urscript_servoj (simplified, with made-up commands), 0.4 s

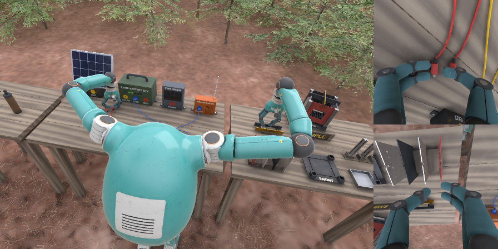R joints 116 121 -76 104 -70 103 102, 358 -514 249, 1 0 -100, 1 100 0, 20, tips 0 -19 145, 12 18 147, -12 18 147. L joints 96 80 -84 77 -84 80 145, 545 453 17, -7 9 -99, -60 80 11, 20, tips 0 20 128, 12 -17 130, -12 -17 129. Torso joints 405. Base. Camera -496 -159 950, 73 6 -68, 15 -99 8
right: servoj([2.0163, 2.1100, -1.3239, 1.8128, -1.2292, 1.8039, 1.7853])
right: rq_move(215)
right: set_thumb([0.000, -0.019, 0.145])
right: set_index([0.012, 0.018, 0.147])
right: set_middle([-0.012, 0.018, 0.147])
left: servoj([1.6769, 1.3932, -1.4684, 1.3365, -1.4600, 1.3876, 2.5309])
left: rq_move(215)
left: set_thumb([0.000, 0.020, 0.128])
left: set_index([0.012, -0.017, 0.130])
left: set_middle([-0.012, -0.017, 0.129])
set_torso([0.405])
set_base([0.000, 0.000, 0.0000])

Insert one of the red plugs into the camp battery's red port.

right: servoj([2.0165, 2.1077, -1.3233, 1.8124, -1.2293, 1.8046, 1.7873])
right: rq_move(214)
left: servoj([1.6494, 1.3685, -1.4790, 1.3301, -1.4840, 1.3616, 2.5480])
left: rq_move(207)
left: set_thumb([0.000, 0.021, 0.130])
left: set_index([0.012, -0.020, 0.130])
left: set_middle([-0.012, -0.020, 0.130])
